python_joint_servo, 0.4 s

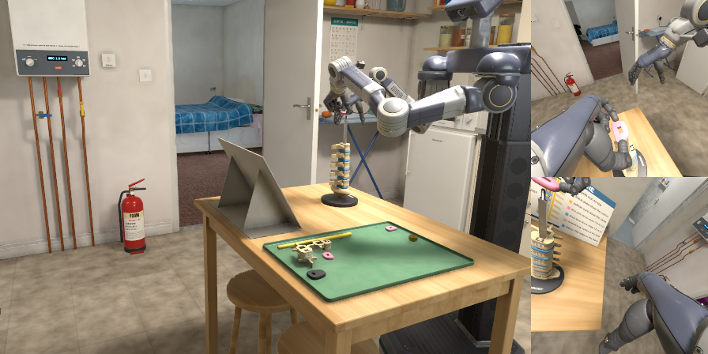R joints 101 60 -56 117 73 -95 0, 351 -422 1038, 0 0 -100, 100 0 0, 96, tips 15 -12 123, 21 106 124, 4 106 125, -13 107 122, -28 104 102. L joints -7 78 -53 65 88 -79 7, 431 -198 1098, -43 -19 -88, -39 92 -1, 22, tips 16 -21 107, 17 -71 108, 6 -45 63, -10 -43 56, -22 -42 51. Torso joints 582. Base. Camera 822 1497 1275, -5 -97 -25, -100 5 1
right.servo_j([1.761, 1.048, -0.970, 2.048, 1.269, -1.652, 0.006])
right.gripper.move(0.096)
right.move_thumb(0.015, -0.012, 0.123)
right.move_index(0.021, 0.106, 0.124)
right.move_middle(0.004, 0.106, 0.125)
right.move_ring(-0.013, 0.107, 0.122)
right.move_little(-0.028, 0.104, 0.102)
left.servo_j([-0.115, 1.370, -0.930, 1.128, 1.543, -1.375, 0.114])
left.gripper.move(0.022)
left.move_thumb(0.016, -0.021, 0.107)
left.move_index(0.017, -0.071, 0.108)
left.move_middle(0.006, -0.045, 0.063)
left.move_ring(-0.010, -0.043, 0.056)
left.move_little(-0.022, -0.042, 0.051)
torso.move(0.582)
base.move(0.000, 0.000, 0.000)

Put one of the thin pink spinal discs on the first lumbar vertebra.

left.servo_j([-0.118, 1.351, -0.934, 1.149, 1.533, -1.362, 0.123])
left.gripper.move(0.007)
left.move_thumb(0.016, -0.026, 0.105)
left.move_index(0.018, -0.065, 0.106)
left.move_middle(0.007, -0.044, 0.064)
left.move_ring(-0.011, -0.043, 0.056)
left.move_little(-0.021, -0.041, 0.051)
